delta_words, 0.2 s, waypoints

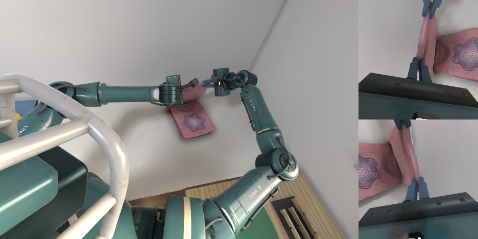R 172 481 600, -49 62 60, -21 -76 61, 7. L 48 482 554, 23 57 79, 23 76 -61, 6. Base. Camera 1444, 8 78 62, 100 -10 0

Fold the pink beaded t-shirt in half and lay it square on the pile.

R right 4 down 5 near 12 tipaway 0 close 2 L right 5 down 6 near 12 tipaway 0 close 1 B500500500
